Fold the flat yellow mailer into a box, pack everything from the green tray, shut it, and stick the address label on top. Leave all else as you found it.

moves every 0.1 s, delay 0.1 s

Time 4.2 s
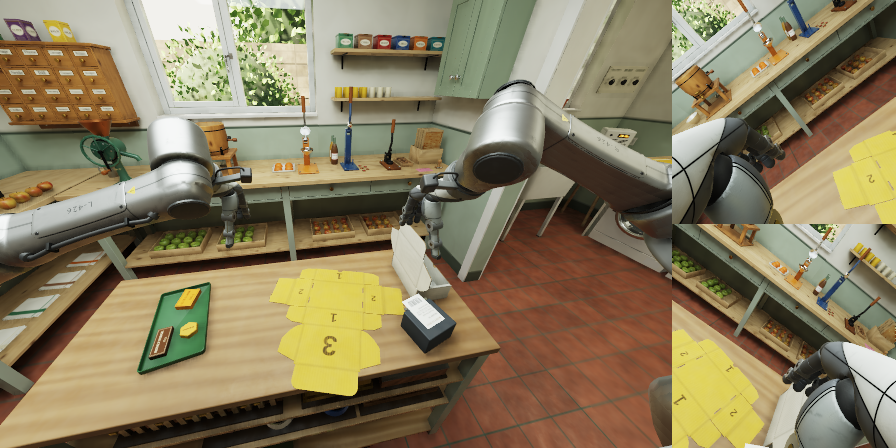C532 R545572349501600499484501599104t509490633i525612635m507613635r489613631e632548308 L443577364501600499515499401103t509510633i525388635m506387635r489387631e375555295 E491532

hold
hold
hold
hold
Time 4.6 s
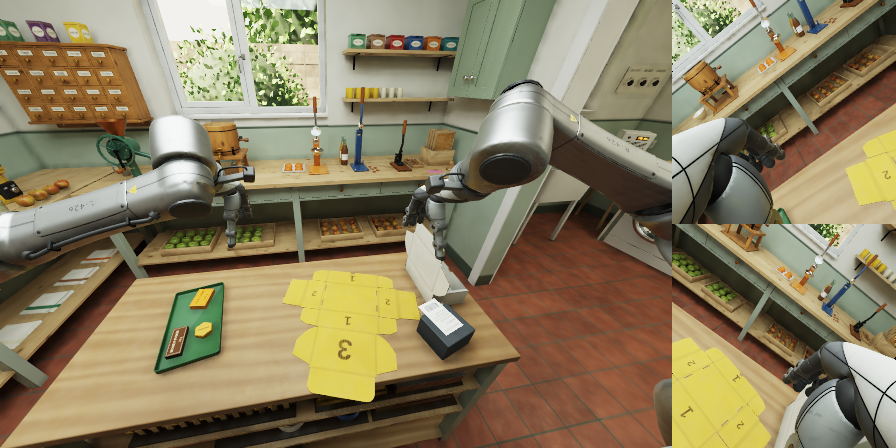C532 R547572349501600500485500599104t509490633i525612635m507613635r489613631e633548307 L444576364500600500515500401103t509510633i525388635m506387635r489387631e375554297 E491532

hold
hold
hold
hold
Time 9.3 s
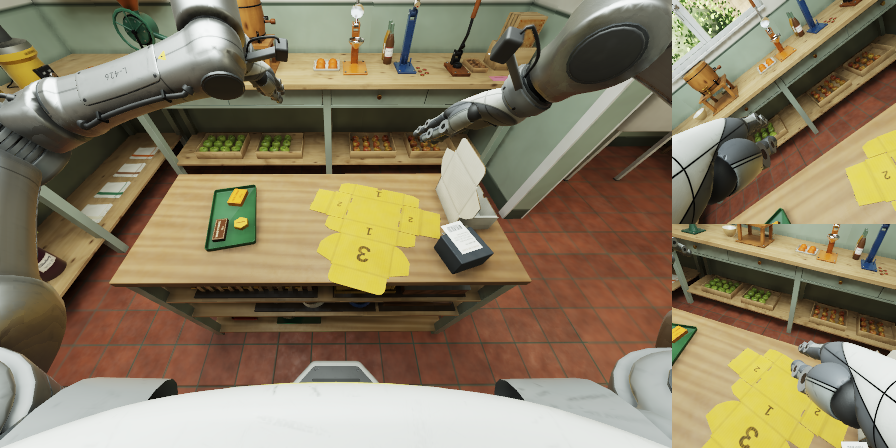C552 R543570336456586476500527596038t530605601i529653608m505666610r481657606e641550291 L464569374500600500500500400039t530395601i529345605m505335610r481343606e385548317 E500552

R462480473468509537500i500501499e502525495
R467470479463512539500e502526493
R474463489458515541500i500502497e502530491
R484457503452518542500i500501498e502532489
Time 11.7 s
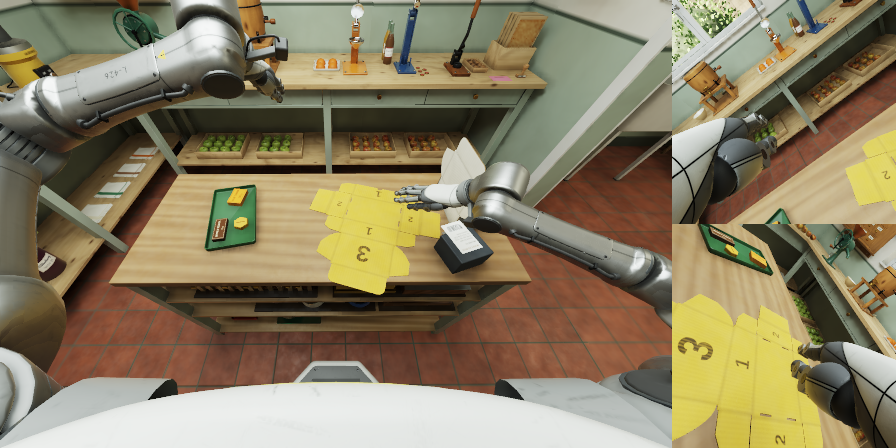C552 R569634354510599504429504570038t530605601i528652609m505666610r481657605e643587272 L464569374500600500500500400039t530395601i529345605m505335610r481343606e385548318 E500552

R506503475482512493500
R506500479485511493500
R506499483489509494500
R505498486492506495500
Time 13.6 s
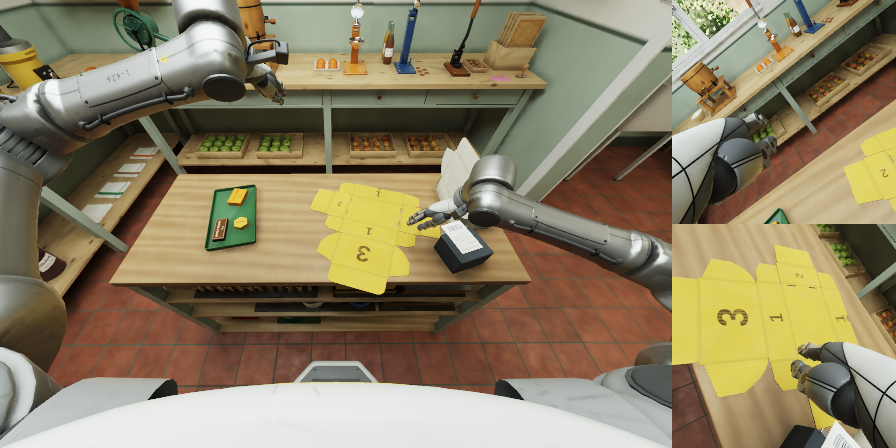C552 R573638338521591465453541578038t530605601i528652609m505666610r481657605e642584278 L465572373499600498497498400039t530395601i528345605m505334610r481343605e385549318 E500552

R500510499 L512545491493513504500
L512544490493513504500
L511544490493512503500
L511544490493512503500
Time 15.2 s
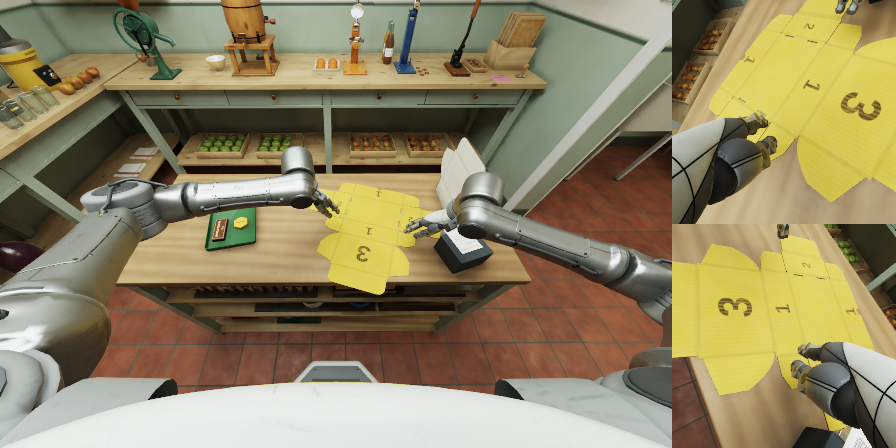C552 R573649338521591465453541578038t530605601i528652609m505666610r481657605e640590276 L484649359475591468443459429039t530395601i528345605m505334610r481343605e401587320 E500552

R499529499 L499530499
R500519499 L499519499
R500512498 L499511499
R500505498 L499505499
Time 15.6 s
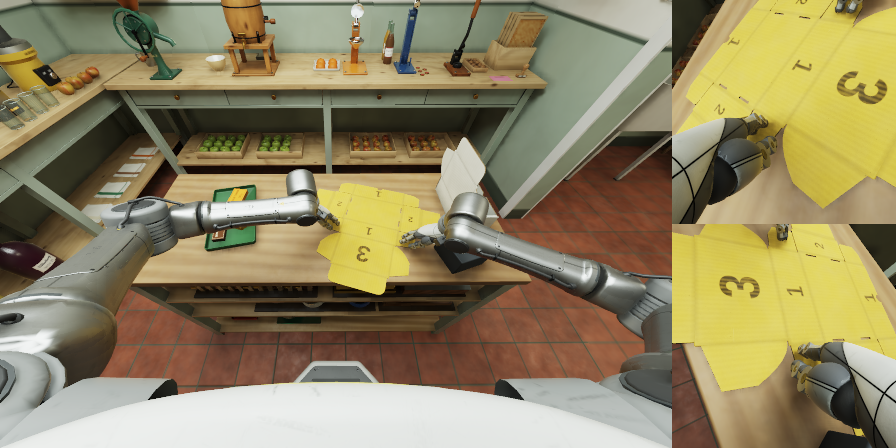C552 R573663338521591465453541578038t530605601i528652609m505666610r481657605e638597274 L484663359475591468443459429039t530395601i528345605m505334610r481343605e403595317 E500552

hold
R499503500
Rm500498502
R497502499m500498502 L497502498m500501501e501496503
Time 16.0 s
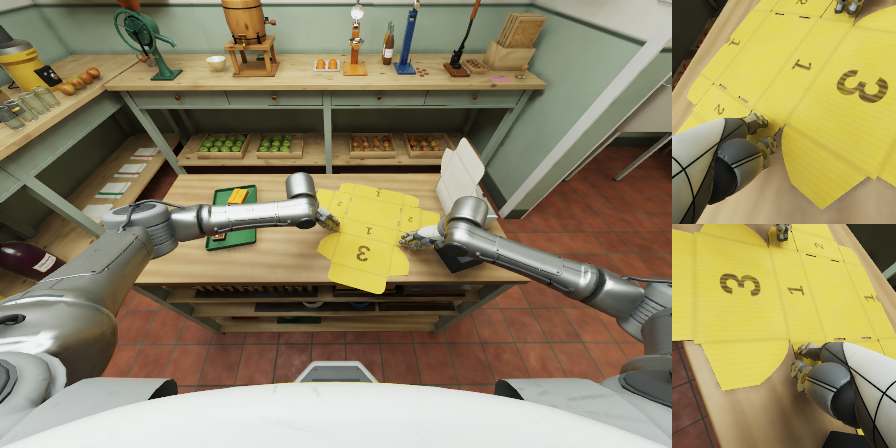C552 R573664338520592467453539579038t530605601i528652609m505667609r481657605e638598274 L484664359476592470443461428039t530395601i528345605m505334609r481343605e403596317 E500552

R486502498 L485502490
R473503495497501499500m501498503 L471502482498499501500m500501502
R466502491497502499500 L465502475498498501500m500502503
R467502486m505498504 L466501470498498501500m501503505
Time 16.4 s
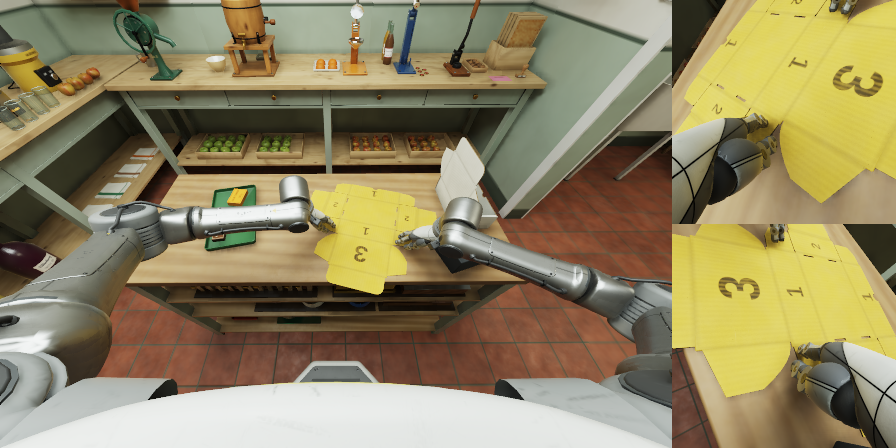C552 R568664338519592467454538580038t530605601i528652609m501667608r481657605e635601275 L478664356476592470443462427041t530395601i528345605m504331606r481343605e396595314 E500552

R471502482497501499500m505497505 L471501465497498501500
R475502480m506497504 L475501463
R478502477497500499500m506497504 L478501462498499502500m502504505
R481502475m507496504 L480501460m503504505
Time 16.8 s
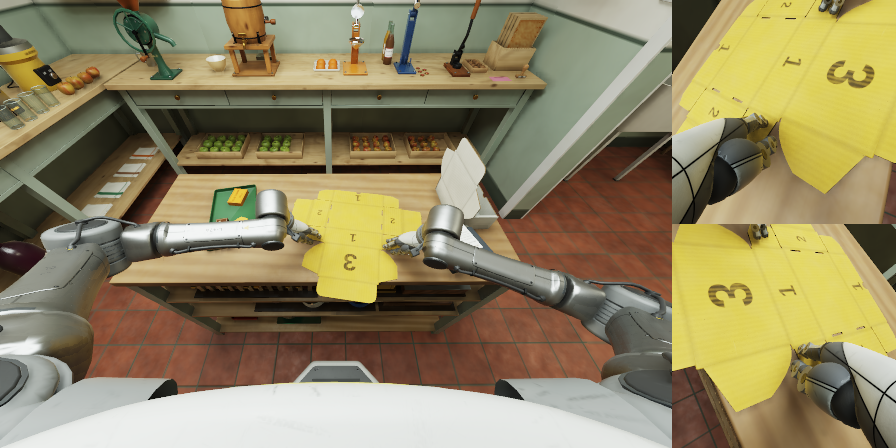C552 R556664332518593467456538582039t530605601i528652609m501667608r481657605e630607276 L467664343477592469445462426041t530395601i528345605m503331606r481343605e384595304 E500552

R484502473m507496504 L483501459m503504505
R486502471m506496504 L485501458497500501500m503504505
R488502469m506495505 L488501457m504505505e484499482
R488502467 L489501457e486499482
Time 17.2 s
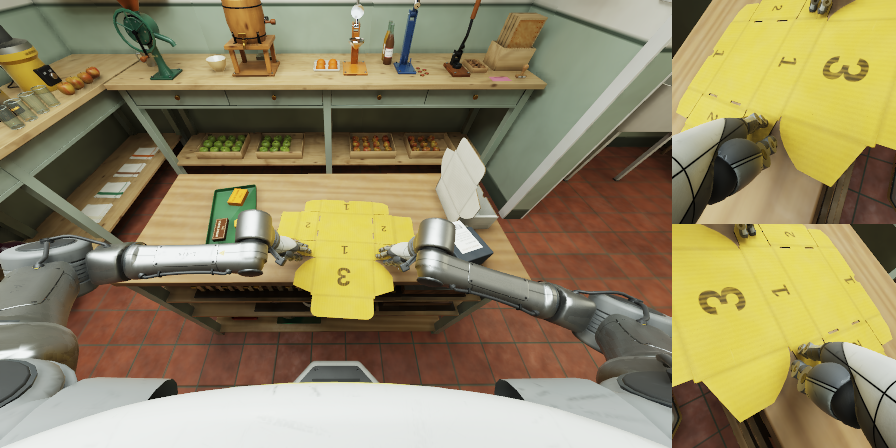C552 R550664322518593467457538582039t530605601i528652609m505667608r481657605e628612274 L460664327477592469446462425041t530395601i528345605m503332607r481343605e374595293 E500552

R488502463m504494506 L489502457m504505505e487500481
R489502461 L489502460m504506507
R493502473 L493501473
Rm503494506 L497501488m505507508
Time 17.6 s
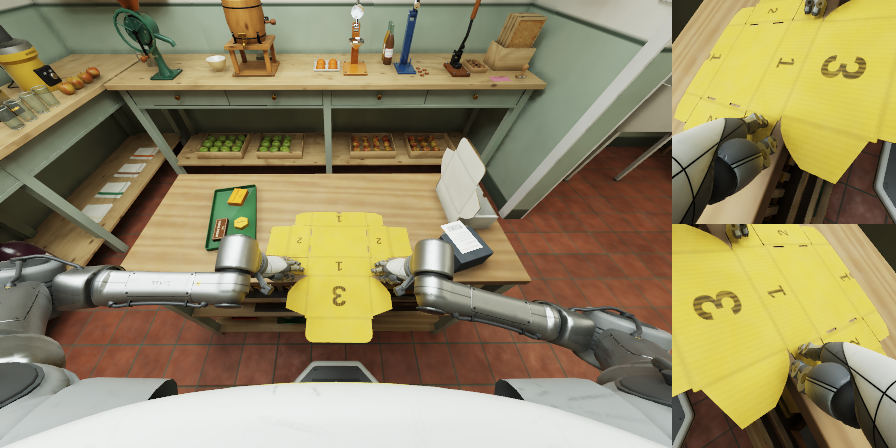C552 R545664308518593467457538582038t530605601i528652609m506666609r481657605e627616268 L455664310478593470446462425040t530395601i528345605m504333608r481343605e368596284 E500552

hold
Rm503494507 Lm504507507
R500500498m503494507 L500499499
R500486504498497500500 L500486503498502501500
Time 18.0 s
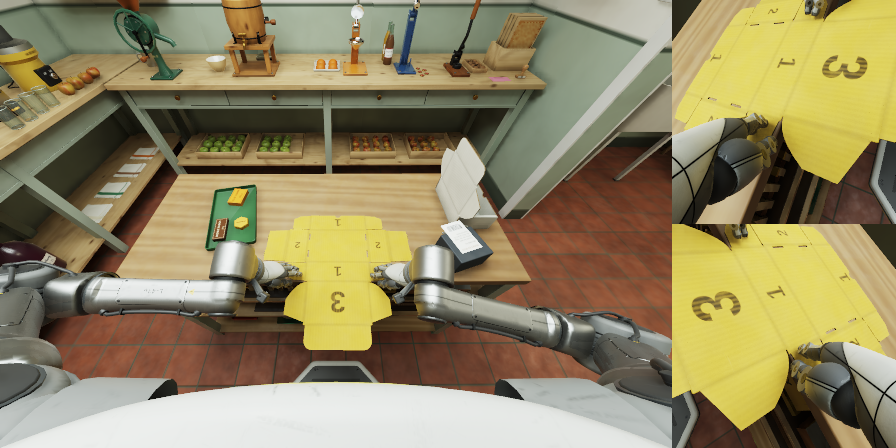C552 R544664306518593467457538582037t530605601i528652609m506665610r481657605e627617267 L455664308478593470446462425039t530395601i528345605m505334610r481343605e367596282 E500552

R501473514499494501500m502496505 L501473511499504500500
R501473530501489503500m499502499 L503473527501508497500m500499500
R501481541504485505500m497505495 L504481541504512495500m497495495
R501486547506484506500m497504495 L505486547505513494500m497495495
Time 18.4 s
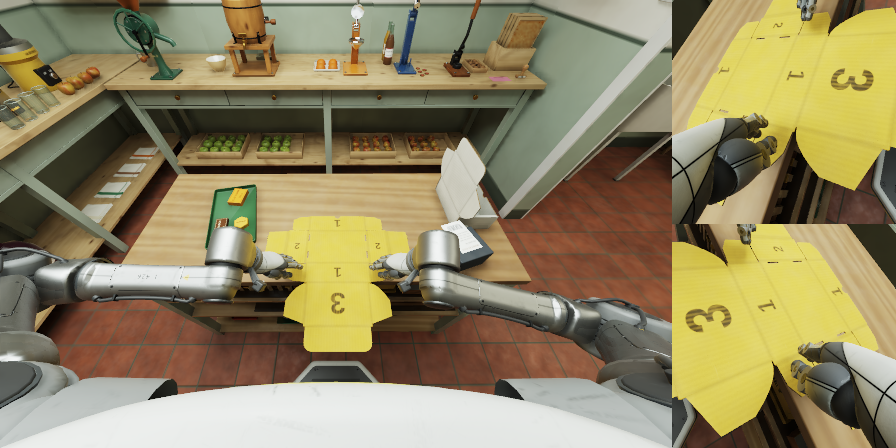C552 R544657310519593468451537579035t530605601i528652609m508661616r481657605e628612274 L455657312477593470443463427036t530395601i528345605m508340616r481343605e366589287 E500552

R501487548506483506500 L506487547506513493500
R501487548506483506500 L505487546506513493500
R502487548507483507500 L504487547507513493500
R502488548507484507500 L504487547507513493500
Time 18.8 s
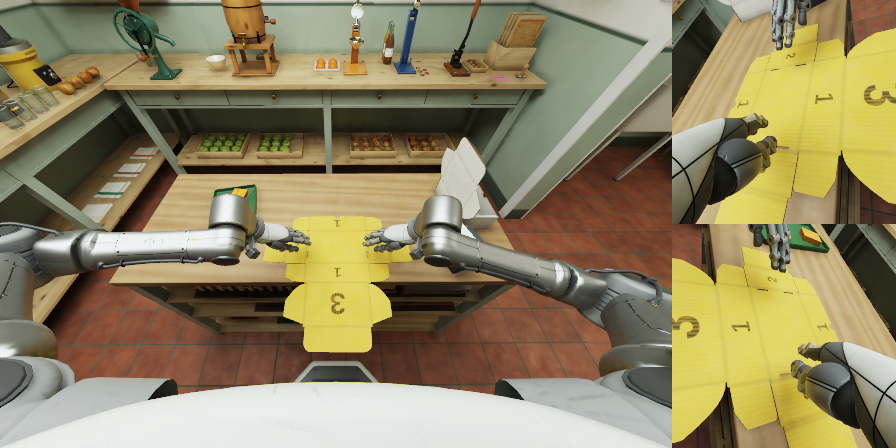C552 R544651333518597481428526565038t530605601i528652609m505665610r481657605e630603283 L458651334482597482425475439039t530395601i528345605m505335611r481343605e367582293 E500552

R502489544507485507500 L505488543506512494500e508485517
R501492528505490504500 L503492527504507496500
R501497510 L501496509
L500499499
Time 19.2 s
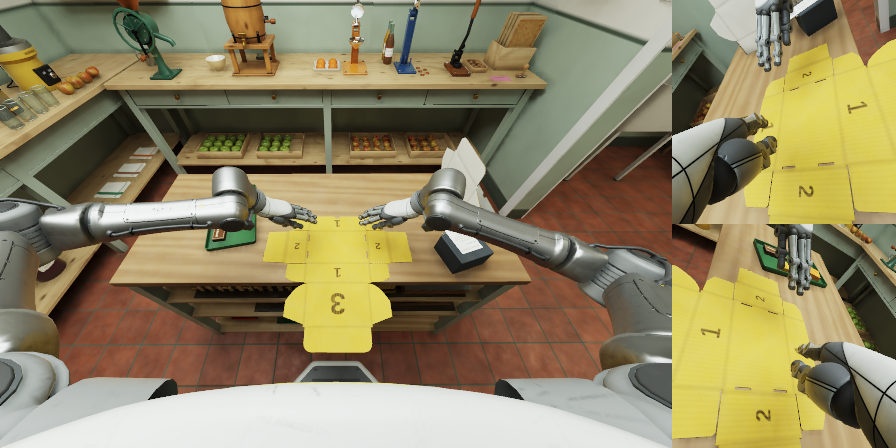C552 R545647351512599492415514550038t530605601i528652609m505666610r481657605e630596289 L460647351487599492414485451039t530395601i528345605m505335610r481343605e370576298 E500552

hold
hold
hold
hold
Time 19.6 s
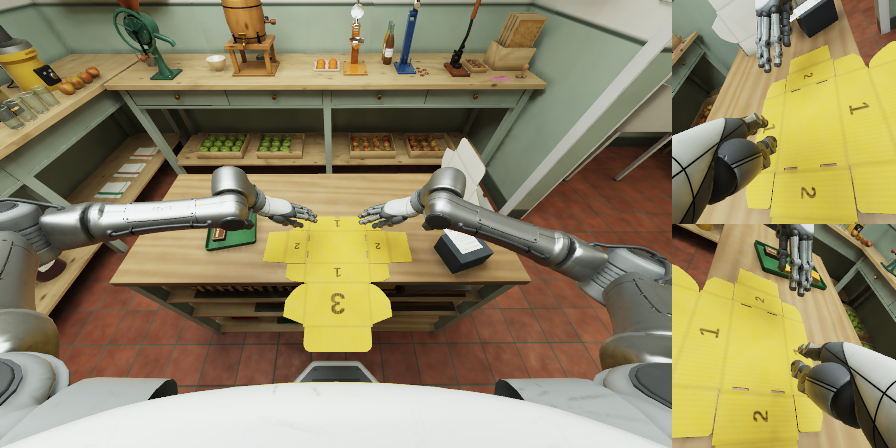C552 R545647351512599493414514550038t530605601i528652609m505666610r481657605e630596289 L460647352488599493414486451039t530395601i528345605m505335610r481343605e370576299 E500552

R501501499
hold
hold
hold
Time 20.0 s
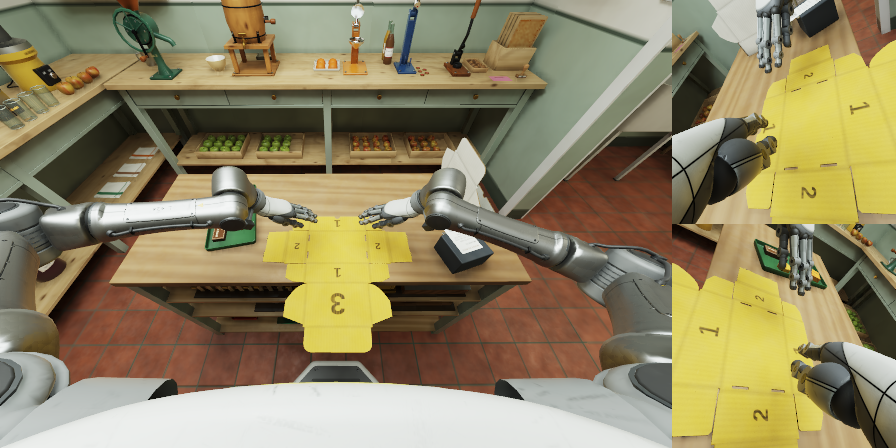C552 R545647351512599493414514550038t530605601i528652609m505666610r481657605e630597289 L460647352488599493414486451039t530395601i528345605m505335610r481343605e370576298 E500552

hold
Lt497510510i500505506m500502502r500501500
Lt491540530i499516516m500513512r501505505
Lt484577536i497532525m501527519r504518515
Lt482598522i497533522m501538518r506527519
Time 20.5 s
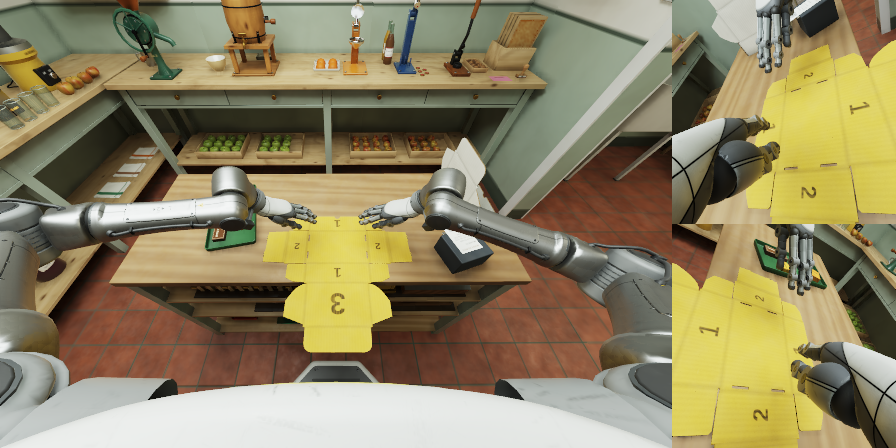C552 R545647351512599493414514550038t530605601i528652609m505666610r481657605e630597289 L460647352488599493414486451046t527407612i528351611m505338614r481345607e370577299 E500552

Lm501536512r506529518
R500499499 Li499514506m501524506r504525511
Lt497518496m501513503r502516506
hold
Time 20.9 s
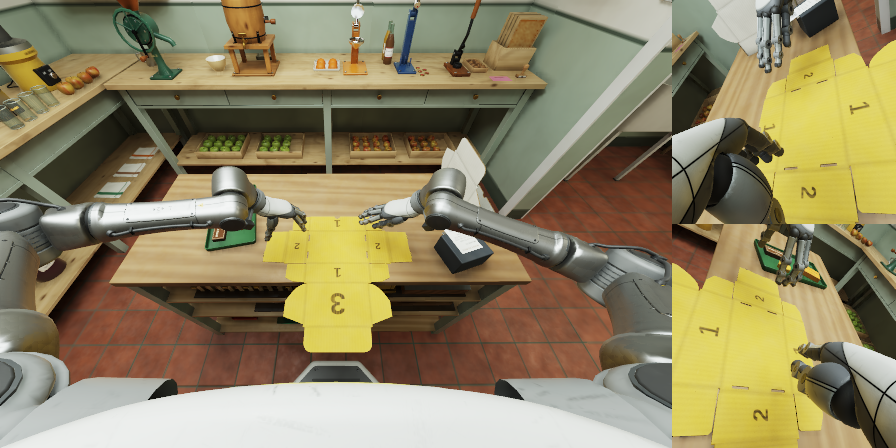C552 R545647351512599493414514550038t530605601i528652609m505666610r481657605e630597289 L460647352488599493414486451102t510501635i525384633m506382634r488378629e370577299 E500552

Rt500500501 Lm500502500
Rt497488513i500502498m500499501
Rt489450533i499499500m501496502r501500499
Rt482406532i497493503m501486504r504494502
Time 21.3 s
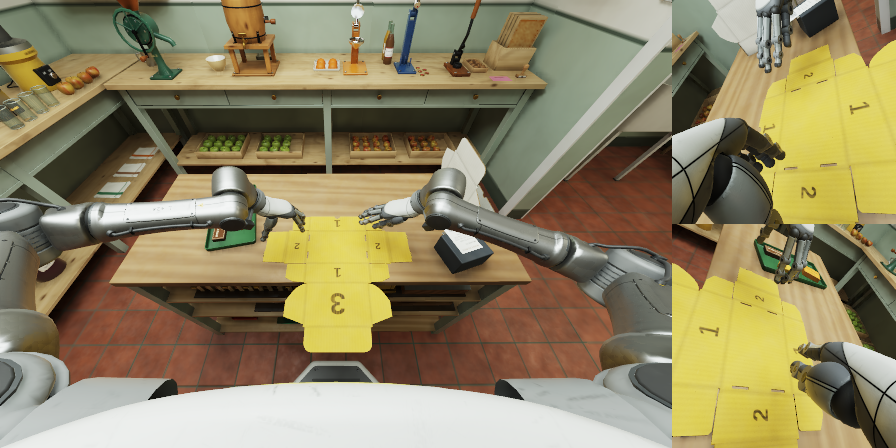C552 R545647351512599493414514550040t530602604i528652608m505665610r481657605e630596289 L460647352488599493414486451103t509510633i525388635m507387635r489386631e370577299 E500552

Rt480378505i497490504m501482502r506492502
Rt486405487m501484499r506489502
Rt493445479m501492497
Rt498480486r502496500
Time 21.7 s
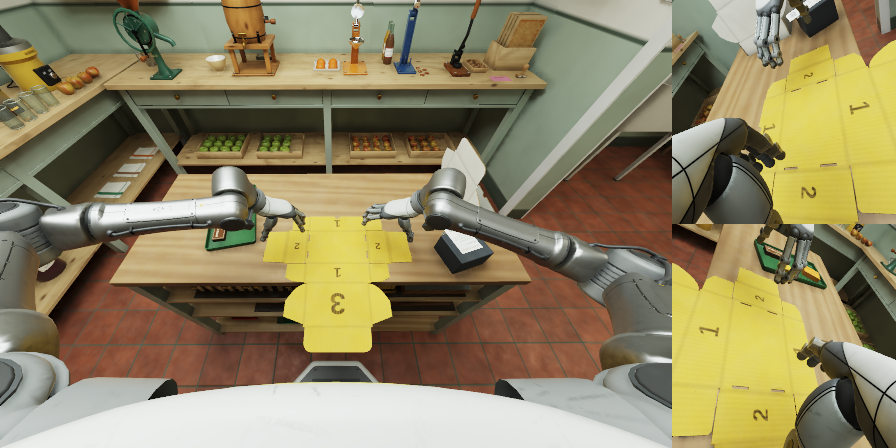C552 R545647351512599493414514550104t508482629i525643612m506646614r487647608e630596289 L460647352488599493414486451103t509510633i525388635m507387635r489386631e370577299 E500552

Rt499493493m500499499
Rt500496497
L499498496501501499500t501497500i500504500m500502500r500502500
R496502501499497500500 L496495481504502492500t501493501i500507501m500506501r500506500
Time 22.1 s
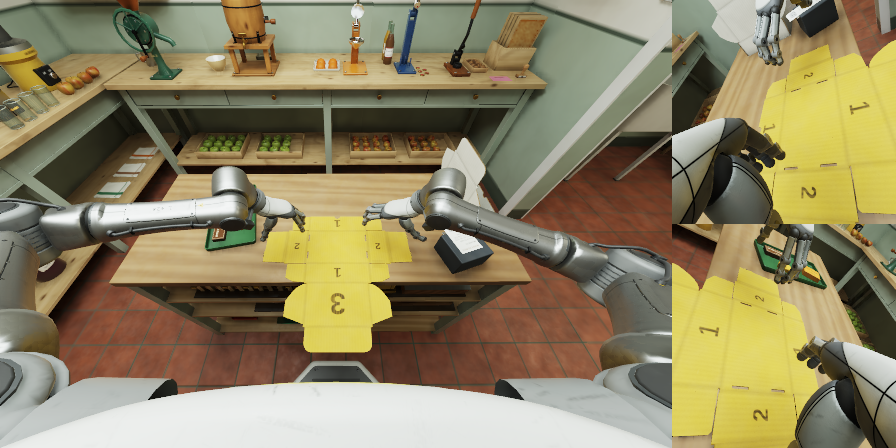C552 R545647351512599493414514550104t506461615i525642612m506643612r489643608e630596289 L460647352488599493414486451103t509510633i525388635m507387635r489386631e370577299 E500552

R492504503499495501500 L492492465506503485500t501491500i500509500m500509500r500509500
R489504503498493501500 L489490457507504482500t502490500i500510500m500511500r500510500
R490504503498493500500 L488490456507503482500t502490500i500511500m500511500r500510500
R491505505499493500500 L490491456507503483500t502489500i500511500m500511500r500511500
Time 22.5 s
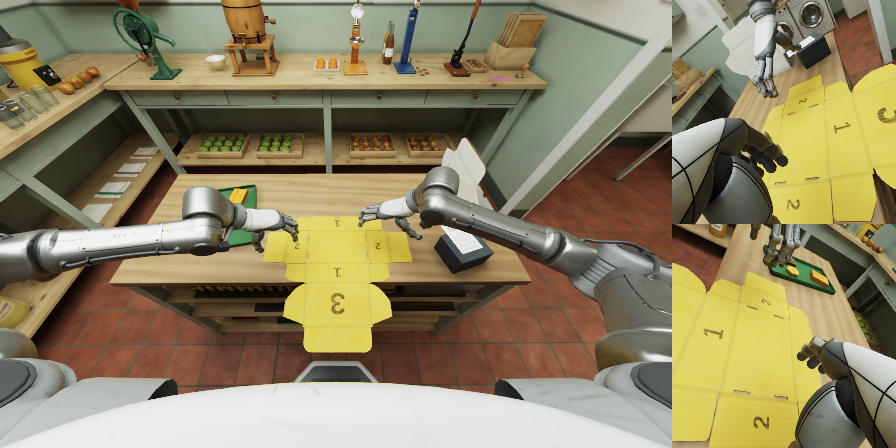C552 R542649353512599492411514543104t506461615i525642612m506642612r489643608e628597292 L457643339508600502411508455083t511498634i525400635m507398635r489397631e360576284 E500552

R492506505499493501500 L490491457506502484500t502489500i500511500m500511500r500511500
R491506505498493501500 L487494460505501485500t502489500i500511500m500511500r500511500
R491506504498493501500 L483498463505500486500t502489500i500510500m500511500r500511500
R491506504499493501500 L482499463504500487500t502490500i500511500m500511500r500511500
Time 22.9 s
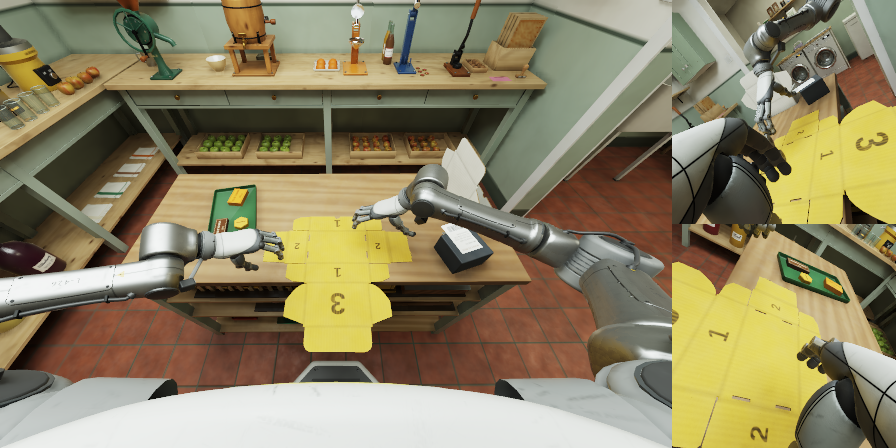C552 R538652355512599490407515533104t506461615i525642612m506642612r489643608e623597297 L453640322530595511415532458056t513485634i525414635m507412635r489411631e350572262 E500552

R492505504499493501500 L482499462504501488500t501491501i500511500m500511500r500511500
R492505504499494501500 L486497459504502487500t501491501i500505500m500511500r500511500
R492505504498494502500 L492494456503502486500t501493500i500505500m500505500r500505500
R492506505498494502500 L501490453502503484500t501497500i500503500m500504500r500505500
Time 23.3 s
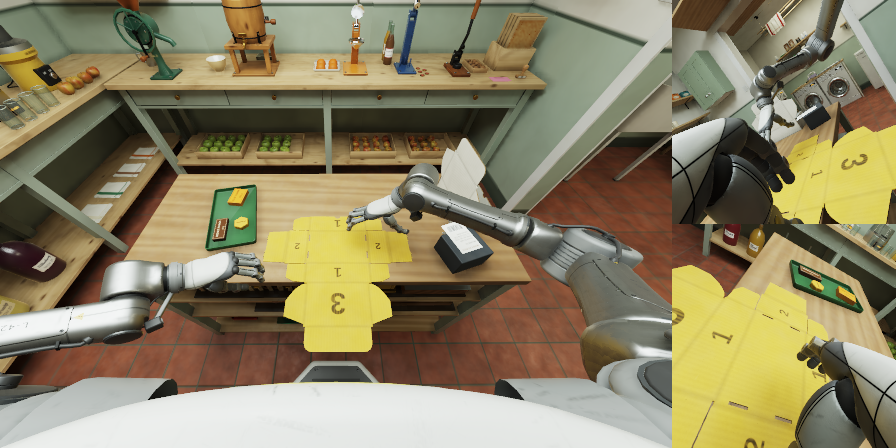C552 R534655357512599489404514523104t506461615i525642612m506642612r489643608e619598301 L447639307547587516422549462032t515474635i525425635m507426636r489425631e346563246 E500552

R492506504499494502500 L509489451502503481500t500498500i500502500
R492506504499494501500 L509499456503501479500t501492498i500504499m500504499
R491505504499494501500 L505513463503498479500t500499500i500501500m500501500
R491505505499494502500 L504525469504496479500
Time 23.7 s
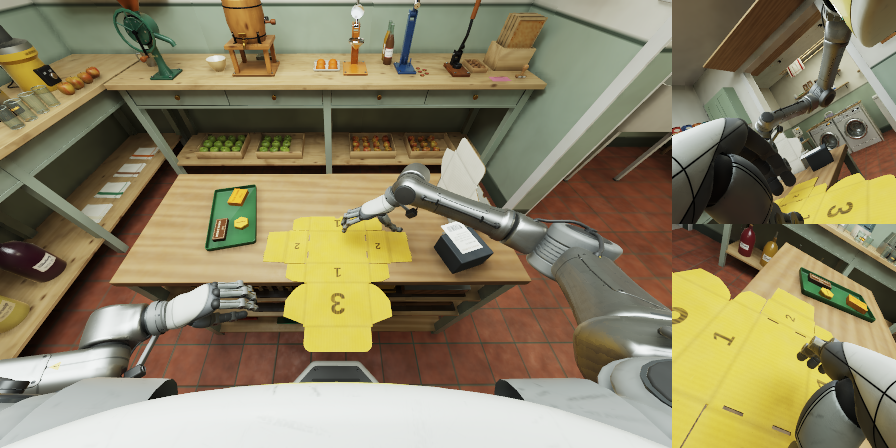C552 R530657360511599488402512514104t506461615i525642612m506642612r489643608e614598305 L450637289569570519437570466022t516468634i525429635m507429635r489428631e345560238 E500552

R492506505499494502500 L505532471505495479500
R492505504499495502500 L507536473507495481500
R492505504499495502500 L509537475509495483500
R492505504499495502500 L514536480511495484500
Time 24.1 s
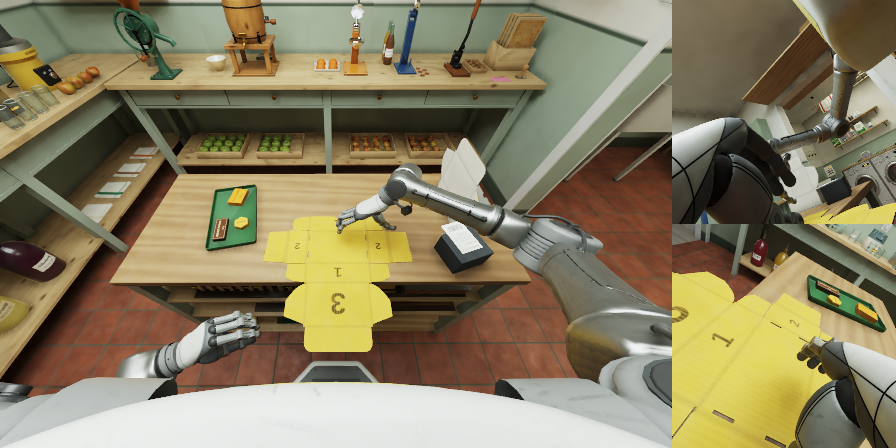C552 R527660362509599487401510505104t506461615i525642612m506642612r489643608e609599308 L452649278584545530463588470025t515470634i525429635m507429635r489428631e350582231 E500552

R493505504499495502500 L518535484512496485500
R496503502 L523534490513496486500
R499501500 L528533494514497486500e542561504
L531532498514498487500
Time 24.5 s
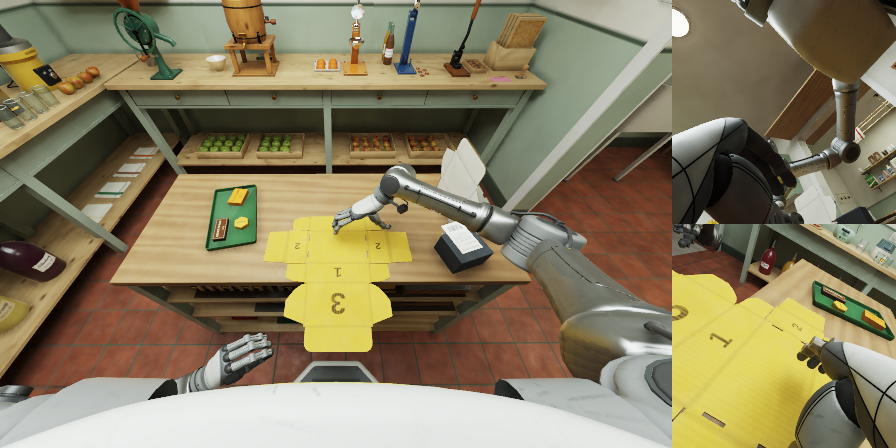C552 R524662363508599486400508500104t506461615i525642612m506642612r489643608e605600310 L459661272589522540483597483025t515470634i525429635m507429635r489428631e363608226 E500552

L531529500513499489500
L520518501508500493500
L508506501
L501500500500500501500
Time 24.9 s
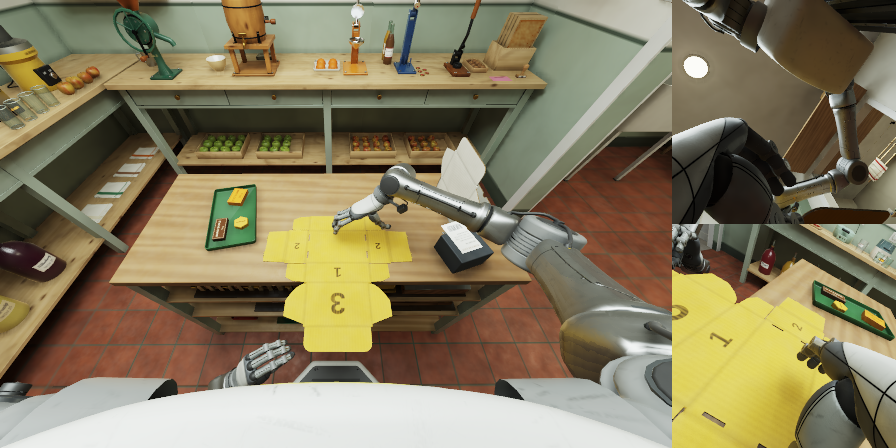C552 R523662363507599486400508500104t506461615i525642612m506642612r489643608e604600310 L470672272590499544501600500025t515470634i525429635m507429635r489428631e381629229 E500552

hold
hold
hold
R501499499
R501498499
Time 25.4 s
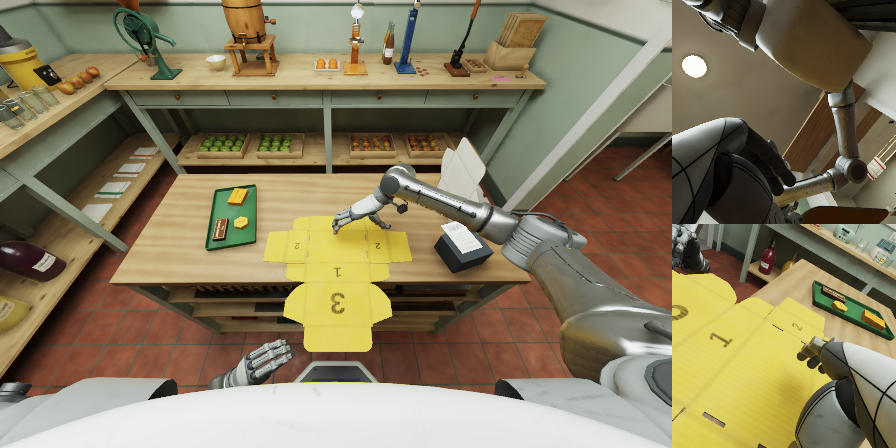C552 R524662363508599486400508500104t506461615i525642612m506642612r489643608e605600310 L470672272590500544500600500025t515470634i525429635m507429635r489428631e381629229 E500552

hold
hold
hold
R501508499 L510500501
R501517498 L519500504
